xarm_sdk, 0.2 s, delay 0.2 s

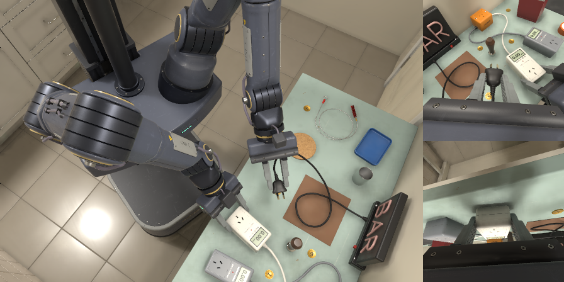R 464 16 27, 64 11 -76, -17 99 0, 60. L 473 134 125, 67 -25 -70, -48 -87 -15, 28. Base. Camera 576 -150 884, -35 26 -90, 61 80 0
right.set_servo_cartesian([464.1, 16.5, 27.2, 179.9, 40.2, -170.3])
right.set_gripper_position(462)
left.set_servo_cartesian([473.1, 133.7, 125.3, -167.6, -44.4, -37.6])
left.set_gripper_position(216)
base.move(0.0, 0.0, 0.0)

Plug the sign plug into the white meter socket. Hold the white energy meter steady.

right.set_servo_cartesian([464.0, 16.3, 27.2, 179.7, 40.2, -170.3])
right.set_gripper_position(386)
left.set_servo_cartesian([489.9, 112.9, 133.2, -176.5, -36.4, -18.7])
left.set_gripper_position(0)
base.move(0.1, 0.0, 0.0)
